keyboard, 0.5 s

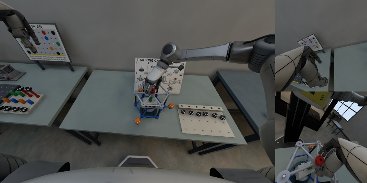R 94 452 389, -1 100 0, -78 -1 -62, 47, tips 13 19 134, 26 82 136, 7 82 135, -11 43 71. L -403 174 383, 0 100 0, 47 0 -88, 35, tips 13 -16 134, 16 -87 136, 7 -47 80, -11 -43 71. Base. Camera 1485, 0 77 64, 100 0 0

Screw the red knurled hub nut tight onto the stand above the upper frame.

R> a1 q58 x1
